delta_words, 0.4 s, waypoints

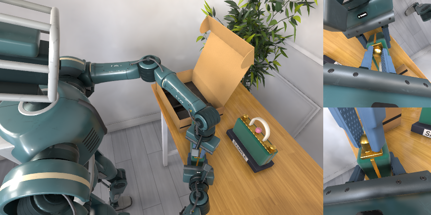R 132 725 383, 11 31 94, 99 0 -12, 52. L 130 658 366, 0 100 -1, -77 0 64, 20. Base. Camera 777, -2 73 68, 100 2 0

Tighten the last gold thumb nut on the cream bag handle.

R left 1 down 3 tipaway 0 close 10 L right 3 up 1 away 1 cw 51 tipright 1 close 20 B500500500
